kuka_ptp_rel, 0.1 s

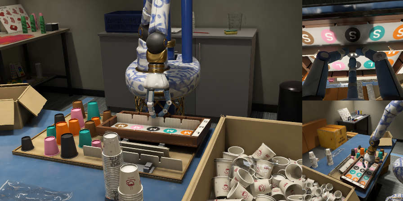R joints -34 26 -25 134 32 12 -62, 433 60 74, 21 -2 -98, 70 70 14, 18, tips 0 -18 147, 15 8 147, -15 9 147. Torso joints 501. Base. Camera 1575 227 546, -93 -15 -34, -14 99 -4

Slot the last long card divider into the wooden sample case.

PTP_REL {A1 -0.17, A2 1.52, A3 -2.21, A4 -4.10, A5 0.62, A6 4.44, A7 -1.54}
GRIP(20.3)
